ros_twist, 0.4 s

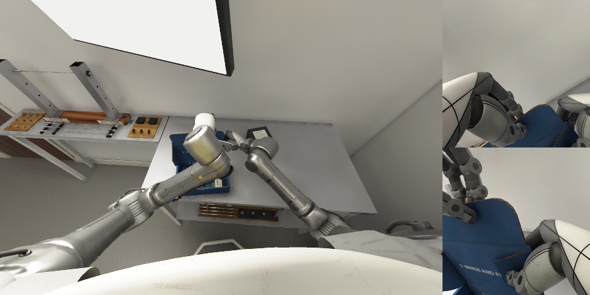R 557 -36 963, 2 77 -64, 99 7 11, 3, tips 17 43 132, 26 62 135, 6 62 134, -12 60 132. L 548 -8 1078, 37 1 -93, -93 5 -37, 2, tips 17 -41 134, 24 -59 135, 7 -59 134, -12 -59 132. Base. Head -6 53. Camera 129 -9 1534, 60 -7 -80, -11 -99 0

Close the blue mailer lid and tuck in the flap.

right_twist: {linear: {x: -0.001, y: -0.001, z: 0.001}, angular: {x: 0.00, y: 0.00, z: 0.00}}
right_gripper: {position: 0.000}
right_thumb: {thumb_x: -0.003, thumb_y: -0.008, thumb_z: 0.008}
right_index: {index_x: 0.001, index_y: 0.004, index_z: 0.005}
right_middle: {middle_x: 0.001, middle_y: 0.000, middle_z: 0.002}
right_ring: {ring_x: 0.000, ring_y: 0.000, ring_z: 0.000}
left_twist: {linear: {x: 0.039, y: 0.002, z: 0.083}, angular: {x: -0.05, y: -0.33, z: 0.03}}
left_gripper: {position: 0.013}
left_thumb: {thumb_x: -0.003, thumb_y: 0.020, thumb_z: 0.000}
left_index: {index_x: 0.001, index_y: -0.021, index_z: 0.000}
left_middle: {middle_x: 0.000, middle_y: -0.019, middle_z: 0.001}
left_ring: {ring_x: 0.000, ring_y: -0.024, ring_z: 0.000}
cmd_vel: {linear: {x: 0.000, y: 0.000}, angular: {z: 0.000}}
head: {pan: 0.00, tilt: 0.00}
